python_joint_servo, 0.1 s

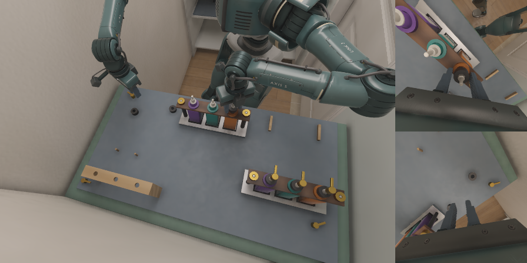R joints 105 12 -108 64 -70 84 41, 558 -60 181, -1 0 -100, 14 -99 0, 22. L joints 116 64 -111 133 100 -85 134, 327 236 168, 0 0 -100, -93 38 1, 40. Torso joints 427. Base. Camera 608 463 783, -19 -36 -91, -77 64 -9
right.servo_j([1.835, 0.203, -1.888, 1.117, -1.218, 1.460, 0.708])
right.gripper.move(0.022)
left.servo_j([2.025, 1.122, -1.940, 2.323, 1.743, -1.479, 2.341])
left.gripper.move(0.040)
torso.move(0.427)
base.move(0.000, 0.000, 0.000)

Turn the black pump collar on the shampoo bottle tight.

left.servo_j([2.021, 1.124, -1.936, 2.322, 1.744, -1.480, 2.619])
